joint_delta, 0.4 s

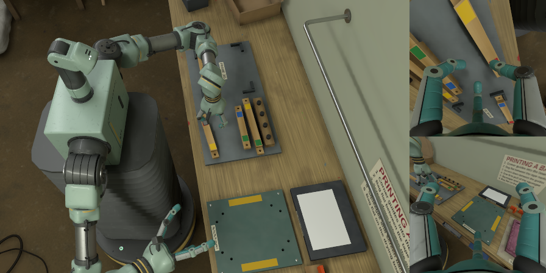R joints -8 47 58 128 -100 96 -118, 357 -382 285, 73 64 -25, 53 -76 -38, 142, tips 0 -82 147, 71 41 147, -71 41 147. L joints 71 35 -74 122 -147 128 -128, 405 134 68, 0 0 -100, -97 -24 0, 50, tips 0 33 147, 29 -17 146, -29 -17 146. Torso joints 353. Base. Camera 465 -700 1347, -6 51 -86, 100 2 -6

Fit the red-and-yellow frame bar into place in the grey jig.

R500500500499500500499500 L510474502509502521536500t500500500i500500500m500500500 B500500500
